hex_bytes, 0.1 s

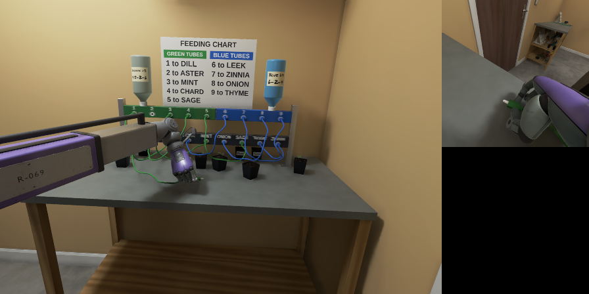R -79 372 795, 40 90 20, 22 12 -97, 0, tips 17 36 104, 20 59 105, 7 32 69, -7 29 64, -17 29 63. Base. Camera 402, 1 28 96, 100 -3 0

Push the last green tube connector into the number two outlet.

7D97C471883F7EE733FFF800800800800800800800800800800800800800800800800800800
